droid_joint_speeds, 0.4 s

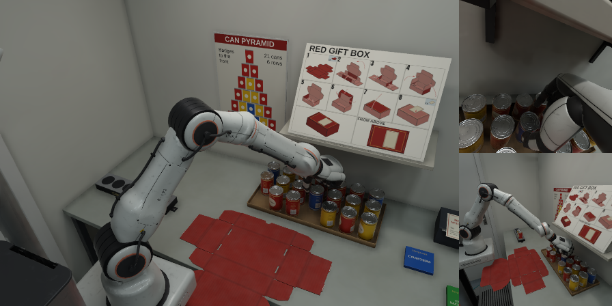R joints 34 34 97 60 13 -54, 706 -335 125, 22 17 -96, 79 -60 8, 41, tips 22 23 176, 21 110 178, 9 61 106, -14 57 94, -31 55 84. Torso joints 525. Base. Camera -332 -517 1011, 72 38 -58, 42 -90 -6

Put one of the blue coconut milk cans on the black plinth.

[0.01, 0.05, -0.02, 0.27, 0.01, -0.30, 0.70, 0.000, 0.000, 0.000, 0.000, 0.000, 0.000, 0.000, 0.000, 0.000, 0.000, 0.000, 0.000, 0.000, 0.000, 0.000, 0.000, 0.000, 0.000, 0.000]
